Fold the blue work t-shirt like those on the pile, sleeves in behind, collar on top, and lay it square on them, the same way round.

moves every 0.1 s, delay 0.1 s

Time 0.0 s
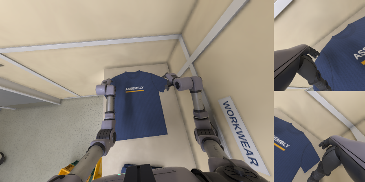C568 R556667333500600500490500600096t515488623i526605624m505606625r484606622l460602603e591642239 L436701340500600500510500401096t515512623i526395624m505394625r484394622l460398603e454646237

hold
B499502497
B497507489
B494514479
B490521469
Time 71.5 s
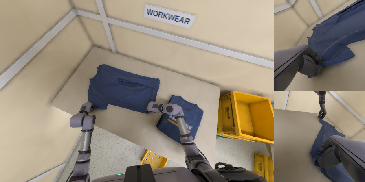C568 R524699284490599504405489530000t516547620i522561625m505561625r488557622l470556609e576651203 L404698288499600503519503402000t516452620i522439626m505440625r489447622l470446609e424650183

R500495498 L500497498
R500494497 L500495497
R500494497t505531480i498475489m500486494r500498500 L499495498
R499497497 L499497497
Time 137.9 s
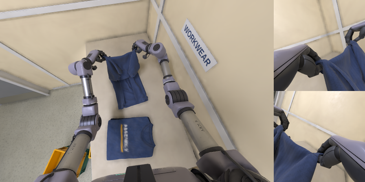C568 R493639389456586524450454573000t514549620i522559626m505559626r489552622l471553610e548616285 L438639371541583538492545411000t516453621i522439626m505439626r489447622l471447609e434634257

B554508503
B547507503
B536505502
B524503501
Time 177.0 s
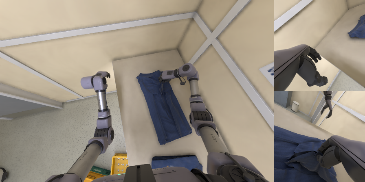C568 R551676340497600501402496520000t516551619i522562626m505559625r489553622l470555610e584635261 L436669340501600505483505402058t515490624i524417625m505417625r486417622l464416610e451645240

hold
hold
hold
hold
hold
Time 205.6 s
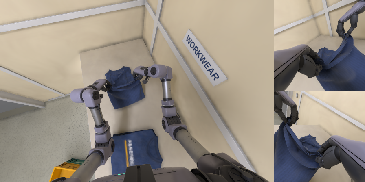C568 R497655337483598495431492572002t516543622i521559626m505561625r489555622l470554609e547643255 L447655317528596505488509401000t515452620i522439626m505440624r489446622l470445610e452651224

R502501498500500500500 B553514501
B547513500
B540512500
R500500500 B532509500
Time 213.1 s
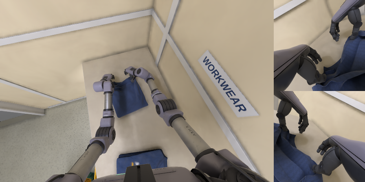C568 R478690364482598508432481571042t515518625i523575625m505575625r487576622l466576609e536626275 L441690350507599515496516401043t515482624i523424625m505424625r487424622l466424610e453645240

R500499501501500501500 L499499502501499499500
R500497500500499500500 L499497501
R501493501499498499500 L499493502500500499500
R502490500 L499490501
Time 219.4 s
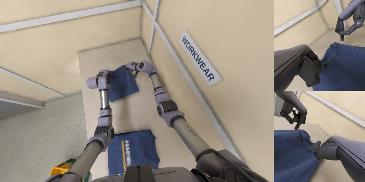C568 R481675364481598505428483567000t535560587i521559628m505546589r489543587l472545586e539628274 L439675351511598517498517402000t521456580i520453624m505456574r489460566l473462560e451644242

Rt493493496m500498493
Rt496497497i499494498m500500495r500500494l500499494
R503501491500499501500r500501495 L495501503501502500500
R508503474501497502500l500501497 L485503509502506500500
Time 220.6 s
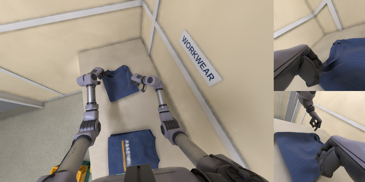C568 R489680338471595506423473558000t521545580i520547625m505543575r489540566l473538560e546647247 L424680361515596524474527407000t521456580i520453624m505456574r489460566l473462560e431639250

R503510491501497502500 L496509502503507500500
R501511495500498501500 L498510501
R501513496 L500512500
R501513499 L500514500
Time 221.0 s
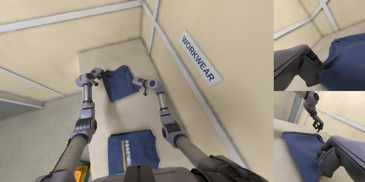C568 R490684333467594505422470555000t521545580i520547625m505543575r489540566l473538560e548649244 L422684362516595527465531411000t521456580i520453624m505456574r489460566l473462560e428636252

R501514498 L500514500
R501514499 L500514500
R501514499 L500513500
R500512499 L500512500
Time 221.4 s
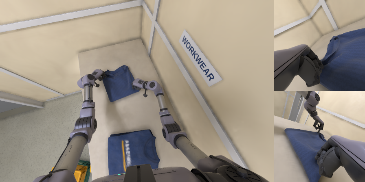C568 R491691332467594505422470554000t521545580i520547625m505543575r489540566l473538560e548649244 L422691362517595526466531411000t521456580i520453624m505456574r489460566l473462560e428635254

R500510499 L500510500
R500508500 L500508500
R500507501 L500507500
R500506500 L500506500
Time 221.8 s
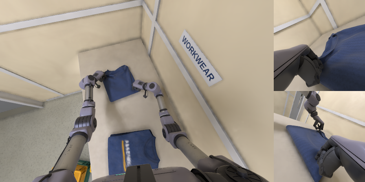C568 R491695332467594505422470554000t521545580i520547625m505543575r489540566l473538560e548649244 L422695362517595526466531411000t521456580i520453624m505456574r489460566l473462560e427634255

R500504499 L500505499
hold
R500501500
hold
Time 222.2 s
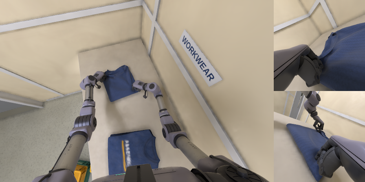C568 R491697332467594505422470555000t521545580i520547625m505543575r489540566l473538560e548649244 L422697362516595527466531411000t521456580i520453624m505456574r489460566l473462560e427634255

hold
Ri500499500
hold
R499500500
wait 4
R500502500 L500501500i500501499
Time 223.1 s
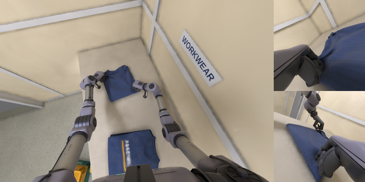C568 R490697332467594505422470555000t521545580i520547624m505543575r489540566l473538560e548649244 L422697362516595527466531411000t521456580i520453624m505456574r489460566l473462560e427634255

R500503500 L500502500i500502499
R500502500500500499500 L500503500i500504499
Li500505498
R500501500 L499502498500501500500
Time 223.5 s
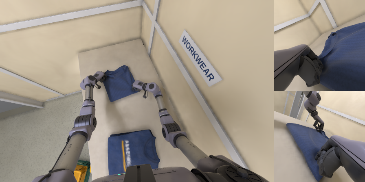C568 R490697333468595505421471554000t521545580i520547624m505543575r489540566l473538560e548648244 L422697362517595527466531411000t521456580i520455624m505456574r489460566l473462560e427634256

R500501500499500500500 L498502495i500502499
R500501501i500501500 L496501493i500503499
R500501502 L495502491500501500500i500504498
R500501503 L494501489i500503498
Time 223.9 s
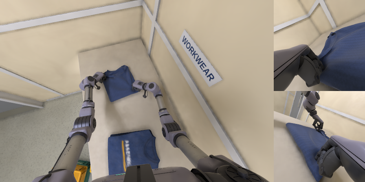C568 R490698333468595504421471555000t521545580i520547624m505543575r489540566l473538560e548648245 L421697360517595527465531412000t521456580i520456623m505456574r489460566l473462560e427635254

R499500504i500499500 L493501487500501500500
R499500505 L493501485500502499500
R499500506i500500499 L493500485500502499500
R499500505i500501500 L493499485500502500500i500501500
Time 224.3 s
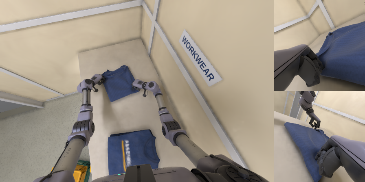C568 R490698335468595504421471555000t521545580i520546624m505543575r489540566l473538560e547647247 L418698354518595526463531413000t521456580i520459621m505456574r489460566l473462560e424638249

R499500504i500502500 L495500484500502499500i500499501
R499500505 L495500485500502499500i500496503
R498500505 L495500486i500495503
R498500505 L496500487500502499500
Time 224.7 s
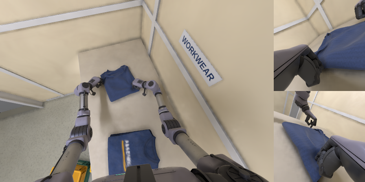C568 R490698337468595504421471555000t521544580i520545624m505543575r489540566l473538560e547646249 L415697347519595526461531414000t521456580i520455624m505456574r489460566l473462560e421641242

R499501504i500503501 L497501487
Ri500504501 L498500493
hold
Ri500504501 L500499500
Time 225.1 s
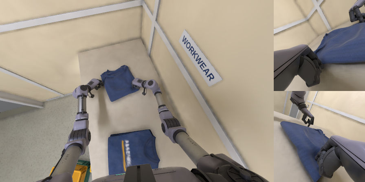C568 R489698338468595504421471555000t521544580i520545624m505543575r489540566l473538560e547645251 L414698343520595525460532414000t521456580i520453624m505456574r489460566l473462560e419643237

Ri500505501
hold
hold
Ri500505502
Ri500506502 L500500502
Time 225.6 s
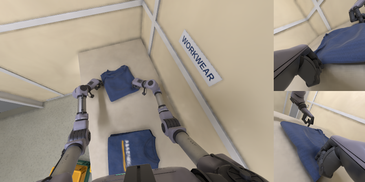C568 R489698338468595504421471555000t521544580i520546624m505543575r489540566l473538560e547645251 L414698343520595525460532414000t521456580i520453624m505456574r489460566l473462560e418643237

L499500502
hold
Ri500503501
Ri500502501 L500500500
hold
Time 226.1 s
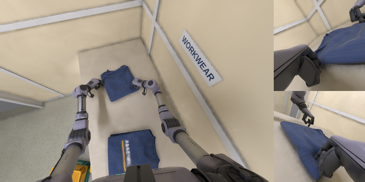C568 R489698338468595504421471555000t521544580i521549625m505543575r489540566l473538560e547645251 L414697344520595525460532414000t521456580i520453624m505456574r489460566l473462560e418642237

Ri500501500 Lt500500502i500497501
Lt499502517i502482504m500499511r500501505l500501501
Ri500501500 Lt497519538i503467505m500491532r500499525l501502514
Ri500498499 Lt496542540i505451500m500462546r499473550l499490538
Ri500497499 Lt496552523m500441536r496446548l492457546
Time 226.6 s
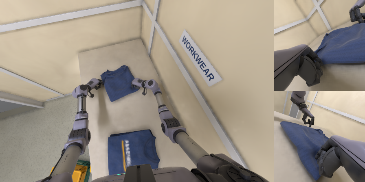C568 R489698338468595504421471555000t521544580i521549625m505543575r489540566l473538560e547645251 L414697344520595525460532414000t519459600i522435629m505456589r489462575l473464564e418642237

Ri500497499 Lt498537506i502476495m500449517r495438526l487437526
Ri500496499 Lt497530498m500476502r497466506l490452505
Ri500497499 Lt496530493m500491499r499484498
R499501497 Lt496534490r499493499l499494497
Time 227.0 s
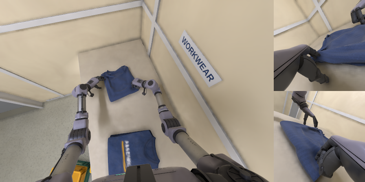C568 R489698339468595504421471555000t521544580i520546624m505543575r489540566l473538560e547646251 L414695345521594526460533414078t518490627i526397625m505397626r485401623l462407607e419642238

Ri500500499 Lt496537488l499495497
Rt500500501i500506502 Lt496534488m500499500
Rt500499516i502519506m500501509r500499504 Lt496529489
Rt497483537i503537506m500512532r501499521l501497512 Lt497522490l499496498
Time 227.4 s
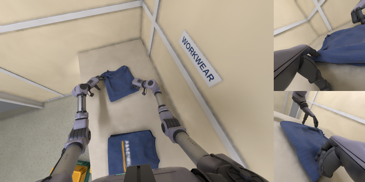C568 R489698339468595504421471555000t521544581i520547624m505543575r489540566l473538560e547646251 L414695345520595525460532414096t515514622i526396625m505394625r484393622l461401605e419642238

Rt495455541i504546502m500533546r499523548l499508536 Lt498512494
Rt496450526i504541497m500554537r496558549l493539547 Lt499505497
Rt497461506i503526495m500548518r495559530l488560530 Lt500501499
Rt497465497i502515496m500529503r496540507l489554505 Lt500499501
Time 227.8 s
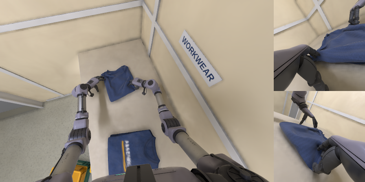C568 R488696339467594505422470555049t518520626i525592628m505575622r488563616l472547599e546645251 L414696345520595525460531414096t514525617i526396625m505394625r484393622l460398603e419642238

Rt496465492m500513499r498521498 Lt499496502
Rt496466490i500503499r499512498l498510495 Lt499494503
Rt495466489r500504499 Lt499491504
Rt495468488r500499500 L503508495502501499500t499489504
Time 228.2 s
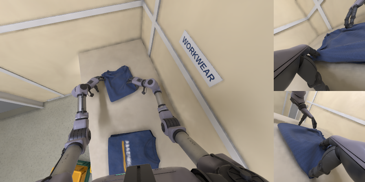C568 R488695340468595505422471555092t517499625i526607624m505606625r484608621l461600604e546645252 L413696345519595524460530413096t516524618i526396625m505394625r484393622l460398603e419642238

Rt496471488i500499500 Lt498488504
Rt496473488 Lt498486505
Lt497485505
Rt497478489 Lt497483505
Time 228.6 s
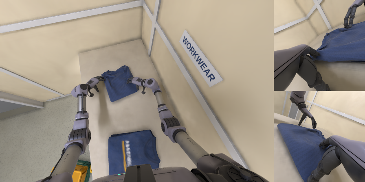C568 R488695340468595504422471555096t515489623i526605624m505606625r484607622l461599605e546645252 L413696344518596523459529413096t517521620i526396625m505393625r484393622l460398603e419642238

Lt497481506
Lt497479506
Lt497477506
R507509493 L505506498t497476506
R507505493 L505500498t497475506
R506501494t497483491 L505496498t498476506
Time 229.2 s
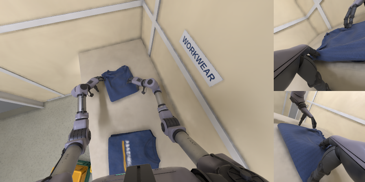C568 R488695340468595504422471555096t515485622i526605624m505606625r484607622l461599605e546645252 L413695344518596523459528413096t515518621i526396625m505393625r484393622l460398603e419642238

R504499496t498490494 L504494499t500485503
R500495499t502512506 L500492500t501507499
R501496499t503518509 L497494500t502515497
R504499496t502516508 L498497498t502515496
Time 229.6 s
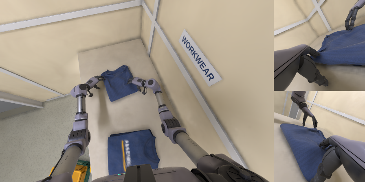C568 R489694338468595504421471555096t513471615i526605624m505606625r484607622l461599605e547646250 L414693344520595525459531414086t513496627i526396625m505393625r484393622l460398603e418643236

R505501493 L497499497t501509497
R506501493 L496500496t500504499
R507500493t500501500 L495500495t500502500
R507500492 L496499494
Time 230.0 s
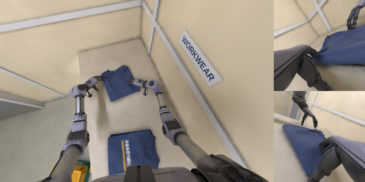C568 R491694336468595504421471555096t515487623i526605624m505606625r484607622l461599605e548647248 L413692342520595526459532414096t515512623i526396625m505393625r484393622l460398603e417643235

R506501493 L497498495
R504499496t500502501i500498501m500497500r500497500l500501499 L498497496500501500500t500498501i500501500m500503500r500503500l500502501
R503495498 L499493496499504501500
R502490498t500504501i500496501l500501500 L500488496498507502500i500501500
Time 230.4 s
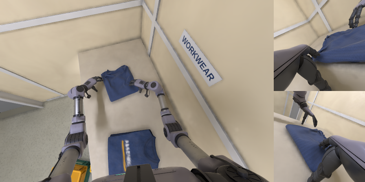C568 R494694333468595504421471555096t515489623i526605625m505605625r484605622l461598605e550649244 L411691340520595525458532415096t515511623i525399626m505395625r484395622l461399604e414643233

R501485499t500504501r500496500l500501500 L500482496497509503500t500496501r500503500l500502501
R501482499t500513503i500494502m500497501r501494500l500498501 L501479496497509503500t500486503i500501500m500503500r500505500l501504502
R501482499t500503500i500498500m500497500r500498500l500498501 L501480496497508502500t500496501i500496499r500501500l500499500
R501485499t500503500i500496500m500495500r500497500l501497501 L502484494497509502500t500497499i500497498m500505500r500502500l500501500
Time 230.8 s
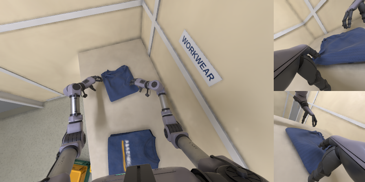C568 R494688332468595504422471555092t515495625i525601626m505603625r484600622l461597606e551649243 L411684338519596520447527419090t515505625i525404627m505397625r484399622l461401605e412642234

R500489499499502498500t500499499i500500499m500496500r500497500 L503488493498511503500t500501499m500505500r500504500l500502501
R500491498498504497500t500502499i500500498m500495500r500495500l500498501 L504490494499513503500t500498499i500502499m500505500r500504500l501504502
R500492498498504497500t500503500i500499498m500495500r500495500l500498501 L505492493499513502500t500497500i500504500m500505500r500504500l501504502
R499492498497504498500t500504500i500496498m500495500r500495500l501495502 L506493493499513502500t500496500i500505500m500505500r500504500l501504502
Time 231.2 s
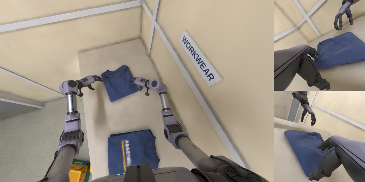C568 R495682332471596504423474558082t515499625i525595627m505596625r485595622l462594607e550649242 L413678335518598514432522430083t515501624i525403625m505404625r485403622l462405607e410639237

R499492497497504498500t500505500i500499499m500495500r500495500l501498501 L508492493499513503500t500495500i500505500m500505500l501504502
R499492497498504497500i500497500m500495500r500495500l500498501 L509492492499513503500i500504500m500505500r500504500l501504502
R499493497498504497500t500504500i500495500m500495500r500496500l501496501 L511494491499513502500t500496500i500505500m500505500r500504500l501504501
R498494497498504497500t500504500m500495500r500495500l501496501 L512494491499513502500t500496500i500505500m500505500r500504500l501504501
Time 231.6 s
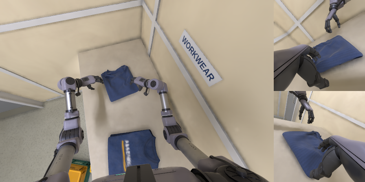C568 R495678330475597502426480564071t515504625i525591626m505590625r485589622l463591609e549650241 L416674331516598509419518444072t515496624i525409626m505410625r485408622l463411609e411638239

R498494497498504497500t500504500i500496500m500495500r500496500l501496500 L513494491499513503500t500496500i500505500m500505500r500504500l501503500
R498495496498504497500t500504500i500495500m500495500r500495500l501495500 L513495491499513503500t500496500i500505500m500505500r500504500l500501499
R498496496497503497500t500504500i500495500m500495500r500496500l501495500 L514497490499513502500t500496500i500505500m500505500r500504500l500499499
R498497496497503498500t500504500i500495500m500495500r500495500l501495500 L516497489499513502500t500496500i500505500m500505500r501506500l500500498
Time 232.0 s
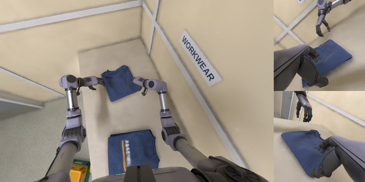C568 R494676329479598501429484568062t515508625i524586625m505584625r486584622l464584609e546650240 L421672327513599506410515459062t515492624i524415625m505416625r486413622l465419611e413639241

R498498496498504498500t500504500i500495500m500495500r500495500l501496500 L517498489499513503500t500496500i500505500m500505500l500502498
R498499496498504498500t500504500i500495500 L514499490499511502500t500496500i500505500r500505500
Rt500504500 L507500494499506501500t500496500r500504500l500499499
Rt500508499i500496499m500497499 Lt500491499i500504499m500502499l500500499
